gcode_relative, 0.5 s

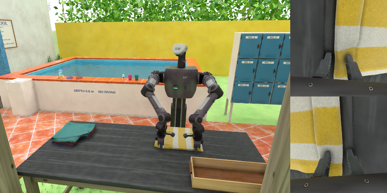R 521 -131 18, -26 0 -97, 97 0 -26, 31. L 521 128 18, -26 0 -97, -97 0 26, 29. Base. Camera 1828 -46 898, -93 -15 -34, -16 99 -1

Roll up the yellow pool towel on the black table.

T1 G91 G1 X-4.6 Y-0.2 Z-0.3 A0.0 B1.8 C0.0 S21.1
T2 G91 G1 X-4.5 Y0.1 Z0.1 A-0.1 B1.7 C0.0 S19.4
